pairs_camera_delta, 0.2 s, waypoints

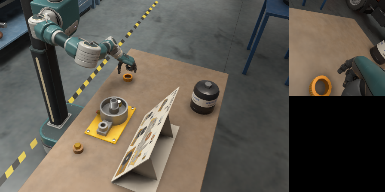R -102 -149 1594, -6 74 66, 98 -7 17, 55, tips 15 -1 124, 14 94 125, 6 44 74, -10 40 66, -21 39 59. Base. Camera 1053, 6 -73 -68

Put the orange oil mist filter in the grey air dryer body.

position x=+2 y=-7 z=+12 rotation rx=+1.1 ry=-0.9 rz=-1.2 grip=+1 thumb thumb_x=+0 thumb_y=-1 thumb_z=+0 index index_x=+0 index_y=+0 index_z=+0 middle middle_x=+0 middle_y=+0 middle_z=+0 ring ring_x=+0 ring_y=+0 ring_z=+0 little little_x=+0 little_y=+0 little_z=+0 | base forward=+0 left=+0 turn_left=+0.0
